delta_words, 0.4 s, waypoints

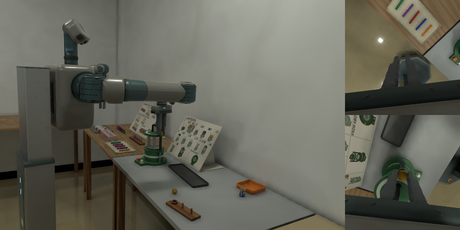R -56 377 1634, 0 100 0, -75 0 -67, 25. L -475 271 1872, 0 100 0, 98 0 -19, 16. Base. Camera 1348, 1 16 99, 100 -4 0

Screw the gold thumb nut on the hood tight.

R right 1 ccw 6 open 15 L right 0 tipaway 0 close 1 B500499500
